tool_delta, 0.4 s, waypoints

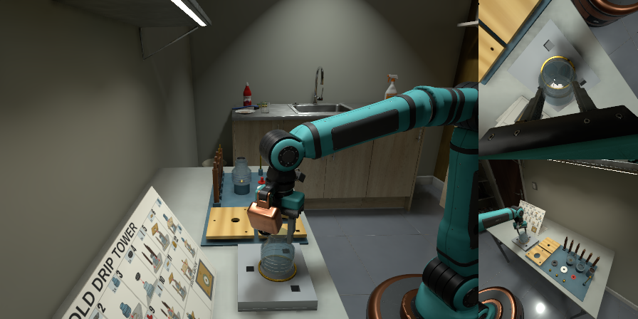R 91 426 631, 0 100 0, 86 0 -50, 53. Camera 562, -1 33 94, 100 2 0

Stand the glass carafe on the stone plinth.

R499500504500500500494
